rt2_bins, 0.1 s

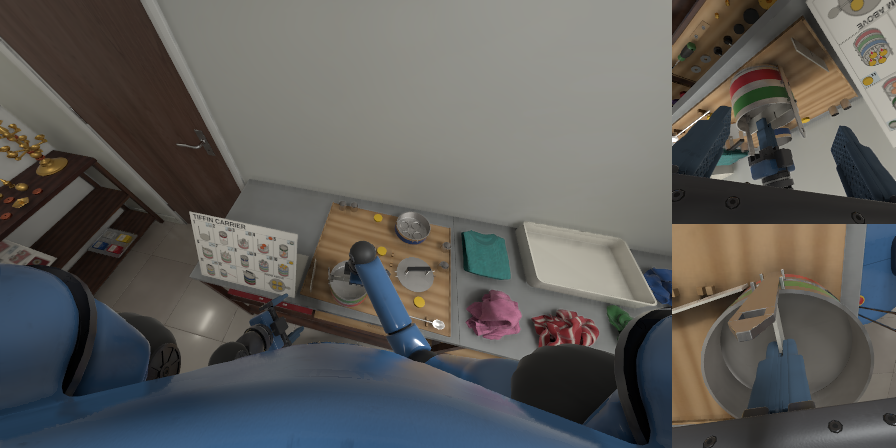R 392 -49 119, 0 2 -100, -100 8 0, 2. L 233 148 241, 59 -32 -74, 76 52 38, 94. Base. Camera 100 5 940, 55 4 -84, 7 -100 0

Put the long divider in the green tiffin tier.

0 128 128 127 128 128 128 255 128 128 128 128 128 128 0 128 128 128
